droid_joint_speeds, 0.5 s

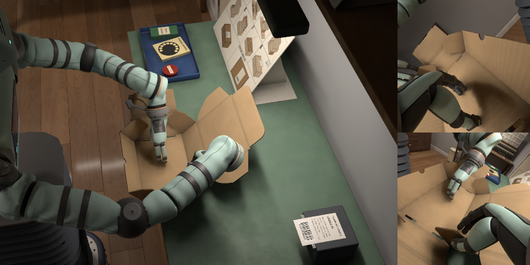R joints 76 35 -53 58 135 -104 -15, 551 -103 868, -31 -13 -94, 2 99 -14, 18, tips 13 23 105, 18 54 105, 4 55 105. L joints 52 37 -43 98 100 -83 -11, 469 49 814, 0 0 -100, -3 100 0, 51, tips 12 -7 104, 17 -70 105, 3 -71 105. Torso joints 206. Base. Camera 399 -1007 2095, 12 65 -75, 98 -19 -1

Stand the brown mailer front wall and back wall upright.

[-0.01, 0.03, 0.01, 0.02, 0.01, -0.01, 0.00, 0.86, 0.000, -0.007, 0.001, 0.000, -0.015, 0.000, 0.000, -0.012, 0.000, 0.00, 0.00, 0.00, 0.00, 0.00, 0.00, 0.00, 0.35, 0.000, 0.000, 0.000, 0.000, 0.000, 0.000, 0.000, 0.000, 0.000, 0.000, 0.000, 0.000, 0.000]
